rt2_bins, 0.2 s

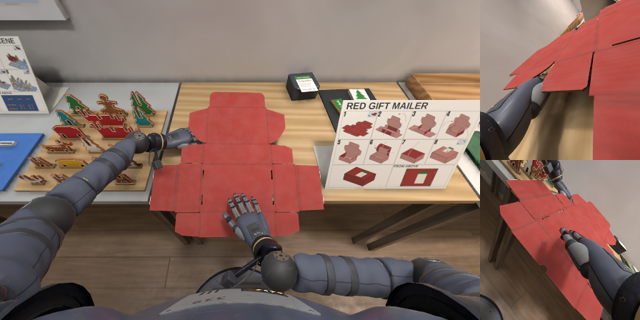R 298 -12 811, 19 7 -98, 91 36 20, 30, tips 56 104 74, 27 143 97, 4 153 102, -17 145 97, -40 123 85. L 623 184 790, 23 -30 -93, -45 81 -37, 28, tips 55 -104 75, 26 -140 102, 4 -153 103, -17 -145 97, -40 -121 88. Base. Head 0 56. Camera 122 0 1448, 57 0 -82, 0 -100 0

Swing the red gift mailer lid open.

0 160 147 136 128 127 139 177 128 128 128 128 128 128 128 128 128 128 128 128 128 128 128 128 128 128 128 128 128 179 128 128 128 128 128 128 128 128 128 128 128 128 128 128 128 128 128 128 128 128
